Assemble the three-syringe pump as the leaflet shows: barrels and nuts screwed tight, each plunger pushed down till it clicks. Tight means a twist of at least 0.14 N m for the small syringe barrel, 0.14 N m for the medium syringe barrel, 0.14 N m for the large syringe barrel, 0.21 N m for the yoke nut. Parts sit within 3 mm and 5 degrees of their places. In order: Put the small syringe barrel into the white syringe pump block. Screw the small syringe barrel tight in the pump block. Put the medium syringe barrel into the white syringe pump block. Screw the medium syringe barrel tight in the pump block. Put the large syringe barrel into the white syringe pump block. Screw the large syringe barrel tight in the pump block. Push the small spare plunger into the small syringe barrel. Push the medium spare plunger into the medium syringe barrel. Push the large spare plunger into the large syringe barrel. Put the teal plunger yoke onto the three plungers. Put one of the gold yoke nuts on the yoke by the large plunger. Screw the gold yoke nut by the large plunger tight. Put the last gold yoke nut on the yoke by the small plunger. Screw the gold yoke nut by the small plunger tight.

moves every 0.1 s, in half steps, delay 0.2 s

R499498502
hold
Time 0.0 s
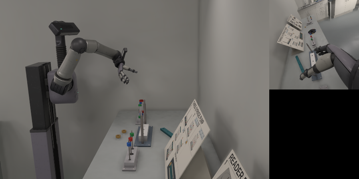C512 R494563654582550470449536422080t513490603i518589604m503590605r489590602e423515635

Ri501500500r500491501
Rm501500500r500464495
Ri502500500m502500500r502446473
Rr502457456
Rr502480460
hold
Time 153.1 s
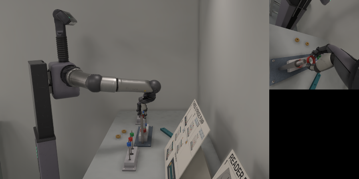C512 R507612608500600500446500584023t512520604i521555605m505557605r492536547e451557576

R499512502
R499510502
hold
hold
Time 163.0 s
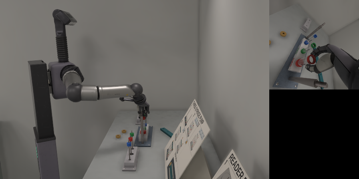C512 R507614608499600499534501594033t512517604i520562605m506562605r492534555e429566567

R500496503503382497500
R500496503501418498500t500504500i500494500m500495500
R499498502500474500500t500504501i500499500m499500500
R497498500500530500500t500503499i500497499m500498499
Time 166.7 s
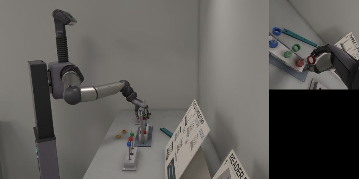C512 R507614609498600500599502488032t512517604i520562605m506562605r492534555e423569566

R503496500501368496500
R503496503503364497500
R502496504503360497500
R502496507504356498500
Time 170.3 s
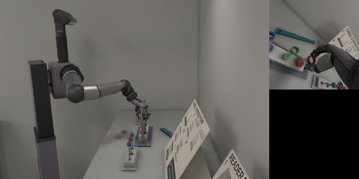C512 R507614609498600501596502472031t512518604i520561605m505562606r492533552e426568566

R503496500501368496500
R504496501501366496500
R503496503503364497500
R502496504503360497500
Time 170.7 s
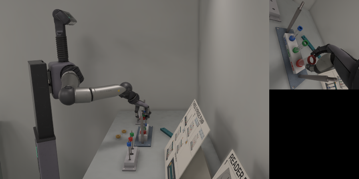C512 R506615609498600500588502548031t512517604i520561605m505562606r492533555e420569566

R500496506503356497500
R500496506501354498500
R500496506501358498500t501504500i500495500m500495500
R500494506503378500500t501505500i500494500m500494500
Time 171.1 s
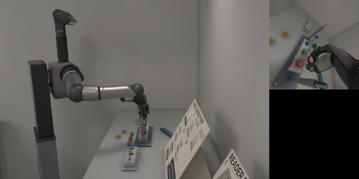C512 R507615608499600499529501596032t512517604i520562605m505562606r492533555e432565568

R499496504503408500500i500494500m500494500
R500496503503464500500t500499500i500499500m500494500
R499498502500518500500t499502499i499497499m500498499
R497498500498574499500t499508498i499495498m500498498
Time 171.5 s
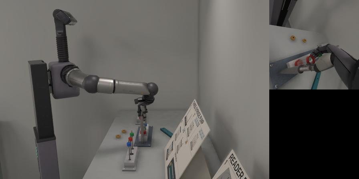C512 R507614609500600500458500591025t513519605i520558606m505557606r492533555e449557575

R497500500498612499500t500514497i499493498m500496497r500500498
R497498500500634500500t502510498i499495499m500496498
R499498502500640500500t503510498m500495499r500500497
R499498502501640498500t504511498i499494499
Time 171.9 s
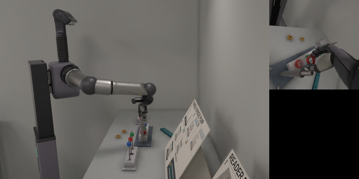C512 R507615609500600499484501599024t511520604i520556605m505556605r492533555e443560571

R499498502501640498500t504513497i499493498m500493498r500500498
R499498502501636498500r500500498
R497498503501630498500r500500498
R497498503500628497500r500500498e479516500
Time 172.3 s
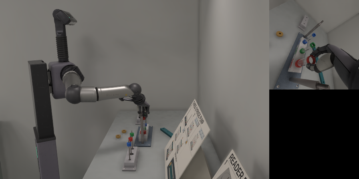C512 R507615609499600499559502580023t511520604i520557605m506556605r492533552e425568566

R497498503500632497500
R499498504500638497500t504512497r500501498
R499498504500642497500
R499498504498644499500
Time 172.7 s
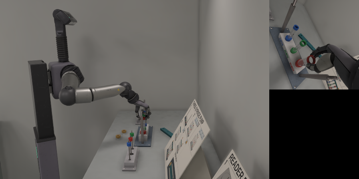C512 R507615609498600500598502519023t512521604i520557605m506557605r492534549e420570566

R499498504497644497500
R499498504496632499500t502506499i500496499m500496499
R499498504496612499500t499500500i500500501m500499500
R500496503496578499500t500498500i500501500m500501500
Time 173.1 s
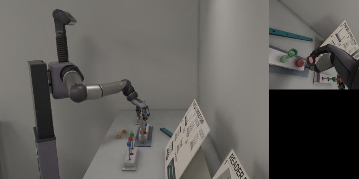C512 R507615609499600502581502442023t512521604i520557605m506557605r492534548e434565568

R499498502497544500500t501497500i500503500m500502500
R499498502t501497500i500503499m500502499
hold
R499498502499502502500t500499500m500501500
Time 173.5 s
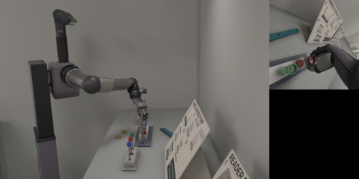C512 R507614609501600501542500409028t511519604i520559606m506559606r492534548e447558574

R499498502
Rm500502500r500499502
R499498502500496500500t501500500r500499505
R499498502500478500500i500501500
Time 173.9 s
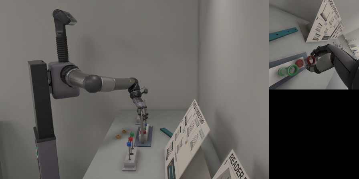C512 R507614609500600500540500408031t511517604i520561605m506561606r492534548e448557575

R499500502500452500500r500500504
R499500502500416500500r500500503
R497500500500386500500
R497498500501366498500r500500502
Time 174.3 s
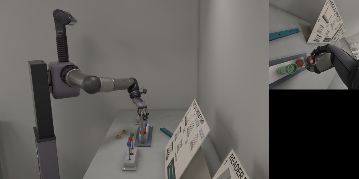C512 R507614609500600500549500413032t512517604i520562605m506562605r492533553e446559573

R497496500500358497500
R497496500500358497500
R500496500498360496500
R500496500500364497500
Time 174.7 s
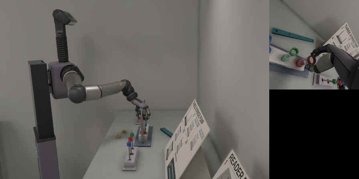C512 R507615609498600501594502465032t512517604i520562605m506562605r492533555e428569567

R503496500501366496500
R503496500501366496500
R503496503503362497500
R502496504503358497500
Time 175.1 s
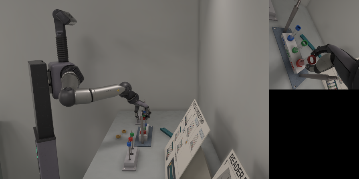C512 R506615609498600500591502541032t512517604i520562605m506563605r492533556e420571566

R500496506503354497500
R500496506503354497500
R499496504503356500500t500501500i500499500m499498500
R500494503503372500500t500504500i500496500m499495500
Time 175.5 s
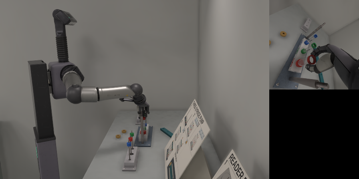C512 R507615608499600499534501594032t512517604i520562605m506563605r492533556e431567567

R500494503503396500500
R500496503501446498500t500504500i500496500m500495500
R499498502500502500500t500498500i500496500m500497500
R499500502498558499500m500501500
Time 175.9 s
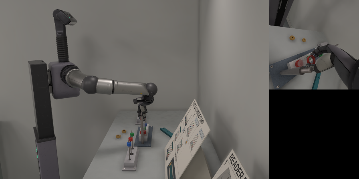C512 R507614609500600500461500592027t512519604i520559605m505559605r492533556e448558574

R497500500498602499500t500502500i499501500m500499499
R499500502500628500500t500507499i499499500m500496499r500500499
R499498502501640498500t501512498i499496499m500493498r500500497
R500498503501644498500t501509498m500494498
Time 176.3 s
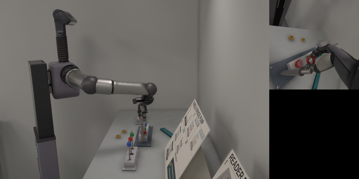C512 R507614609500600499478501598027t513518604i521557605m505558605r492533556e444560572

R499496502501644498500m500494498
R499496502501642498500t501509498m500493498r500500498
R499496502501636498500t501511498i499495499r500500498
R499496502501634498500r500500498e476504498
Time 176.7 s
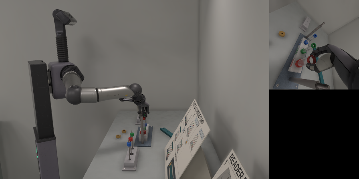C512 R507615609499600499555502583024t512521604i520557605m505558605r492533553e426569567

R499498502501634498500m499492497r500500498
R502498501501638498500m499491497r500500498
R502498501500642497500r500500498
R500498500498646499500
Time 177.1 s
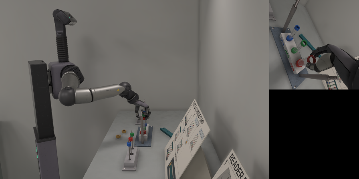C512 R507615609499600500598501521023t512522604i520558605m505559606r492533550e420570566

R500498500497646497500
R498496499496636499500t501505499i500497499m500495499
R498496499496614499500t500501500i500499500m500499500
R497496500496572499500t500499500i500502500m500502500
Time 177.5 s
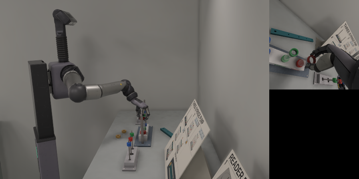C512 R507615609499600502583502444023t512522604i520557605m505558606r492533549e433565568

R497496500497516500500t500498500i500503500m500503500
R497498500500460500500t500497500i500504500m500504500
R497498500502410501500
R497498500500378500500m500501500r500500502
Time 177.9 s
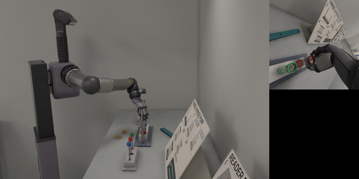C512 R507614609500600500548500412027t512520605i520559605m505560606r492533549e446559573

R497498500498362499500r500500504
R497498500500358497500m500499499r500500504
R500496500500360497500r500500504
R500496500500362497500r500500503
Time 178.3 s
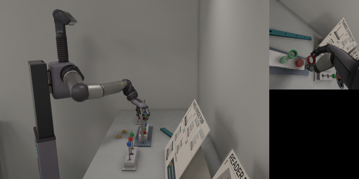C512 R507615609498600501589502454032t512517605i520562605m505563606r492533550e431567567

R503496500501366496500
R503496500501366496500
R503496500501364496500
R500496503503360497500
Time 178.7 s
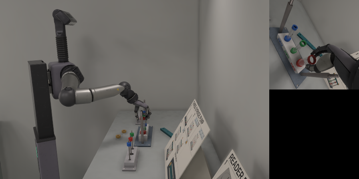C512 R506615609498600500595502531032t512517605i520562605m505562605r492533555e420571566

R500496506503356497500
R500496506503354497500
R500494506503354497500
R500494503503360500500t501505500i500495500m500495500r500500501
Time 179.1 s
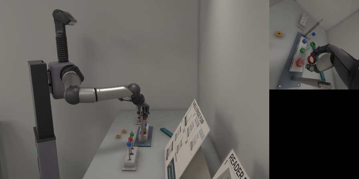C512 R506615608499600499546502589032t512517605i520562605m505562605r492533555e428568567

R500494503503380500500
R500496503503412500500t501505500i500495500
R499498504501468498500t500500499i500494500m500501500
R497498503500524500500t499502500i499499500m500499500
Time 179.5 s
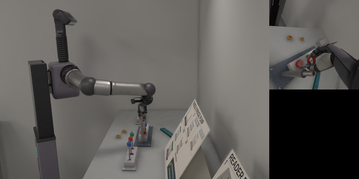C512 R507614608500600500469500595026t513520605i520559605m505559605r492533555e446559573

R497498500498578499500t499507498i499498499m500497499r500501499
R497500500498614499500t500512498i499497499m500495499r500500497
R499500502500634500500t502509498m500496499
R499498502500642500500t502509498i499496499
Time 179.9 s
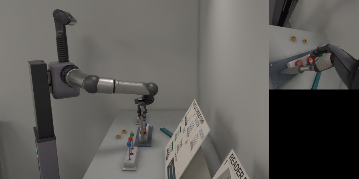C512 R507614609500600500468500595025t512520605i520557606m505558605r492534555e446559573

R499498502501644498500t502510498i499495499m500495499r500500498
R499498502501644498500t503511497i499494498m500494498r500500498
R500498500501640498500t503512497i499493498m500493498r500500498
R500498500501636498500r500500498e457506495
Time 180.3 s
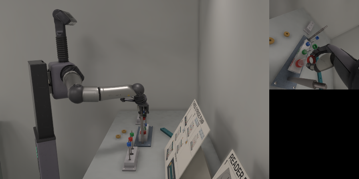C512 R507615609499600499544502590023t512522604i520557605m505559605r492533553e428569567

R499498502501634498500r500500498
R499498502500636497500r500500498
R499498502500640497500
R500498500498644499500
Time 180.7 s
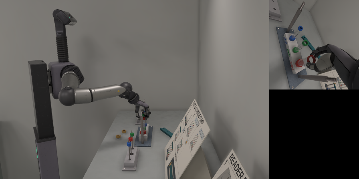C512 R507615609499600500595502532023t513523604i520558605m505559605r492534550e419570566

R500498500498646499500r500501499
R500498500496644499500t501509498i499493499m500494498
R498498499496626499500t500504499i500497499m500497499
R498498499496604499500t499500500i500501500m500501500r500499501
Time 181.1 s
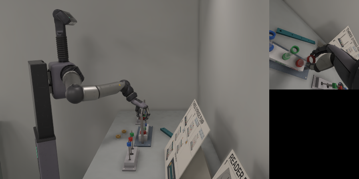C512 R507615609499600502589502454023t514522604i520558605m505558605r492534549e430567567

R497498500497568497500t500499500i500502500m500503500
R497498500498536499500t500498500i500504500m500504500
Rt500498500
hold
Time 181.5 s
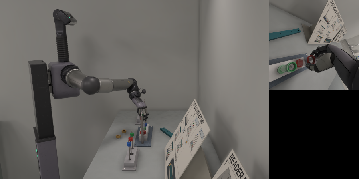C512 R507615609500600500545500411026t513520604i521559605m505559605r492533549e446559573

hold
hold
R499498502500476500500t500499500r500500501
R499498502500450500500i499500500r500500504
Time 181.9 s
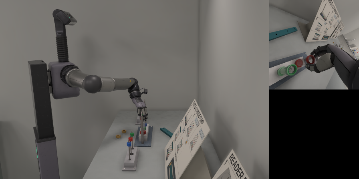C512 R507615609500600500540500408031t513518604i521562605m505562605r492533549e448558574

R499498502500414500500r500500504
R499498502500386500500t500499500r500500504
R499498502500368500500r500501503
R499496502500360497500
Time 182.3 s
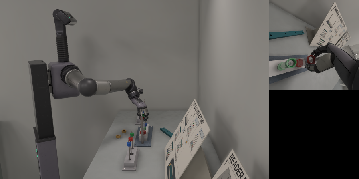C512 R507615609499600501566501425032t513518604i520562605m505562605r492533553e442561571

R499496502500358497500
R500496500500360497500
R501496498500364497500
R503496500501366496500
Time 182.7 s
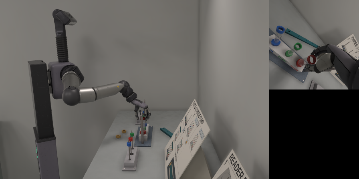C512 R506615609498600500600502494032t513517604i520562605m505562605r492534555e424570566

R504496501501364496500
R503496503503360497500
R502496504503358497500
R500496506504356498500
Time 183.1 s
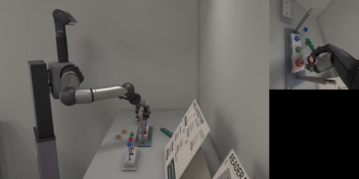C512 R506615608498600499576502565032t513517604i520562605m505563605r492534555e421570566

R500494506504354498500
R500494506504354498500t500502500i500499500m500498500
R502494504503372497500t500505500i500495500m500495500
R502496504501396498500m500495500
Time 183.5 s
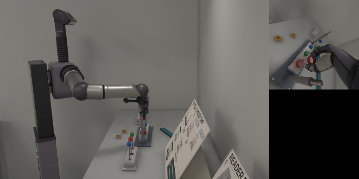C512 R507615608499600499504501600032t513517604i520562605m505562605r492534555e435565569

R500498503501446498500t500502500i500495500m500495500
R497498503500502500500t499499500m500495500
R497498500500558500500t500505499i500498499m500499499
R497498500498602499500t500511498i499497499m500498499r500500498
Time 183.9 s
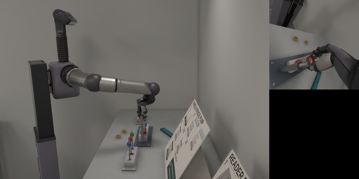C512 R507614609500600500453500588026t513519605i520558606m505557605r492534555e450557576

R497500500500628500500t502516496i499495499m500496498
R499498502500640500500t503514497r500500497
R499498502500644500500i499493499m500493498
R499498502501644498500i499493498r500500498
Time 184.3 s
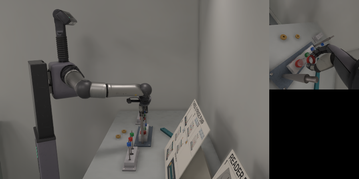C512 R507615608500600499507501600024t511521604i520558605m505558605r492534553e439563570

R497498503501642498500r500500498
R497498503501636498500
R497498503501634498500r500500498e471506496
R499498504500634497500
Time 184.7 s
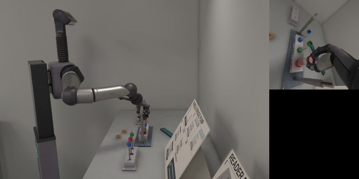C512 R507615609499600499578502563023t512521604i520558605m505558605r492534551e423570566

R500498503500638497500t504512497r500500498
R500498503500642497500
R500498503497644497500
R500498503497646497500r499501499
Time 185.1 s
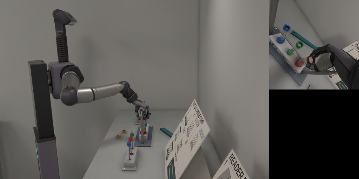C512 R507615609498600501600502492023t512522604i520558605m505558605r492534549e421570566

R499498502496634499500t502507499i500496500m500496499r500501500
R499498502496614499500t500501500i500499500m500499500r500500501
R499498502494582500500t500499500i500501500m500502500r501499501
R499498502496548502500t500498500i500503500m500503500r500499500
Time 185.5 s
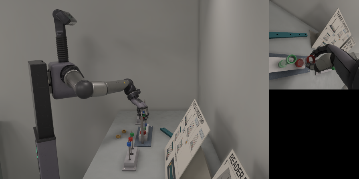C512 R507615609500600502564501423024t513521605i520558606m505558605r492535548e438563570

R499498502497522500500t500497500i500504500m500504500
hold
Ri500501500r500500501
Rr500500504
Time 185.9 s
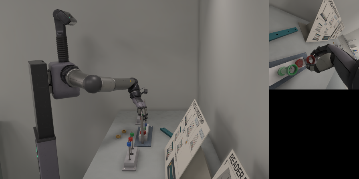C512 R507614609500600500540500408030t512518605i520561606m505561606r492534548e448558574

R499500502500496500500r500499505
R499500502500478500500m500499500r500500505
R499498502500454500500
R499498502500420500500
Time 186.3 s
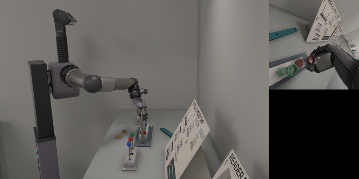C512 R507615609500600500541500409032t512517605i520562606m505563606r492533552e448558574

R499498502500390500500r500500501
R499498502500368500500
R497498500500360500500
R497498500500358497500
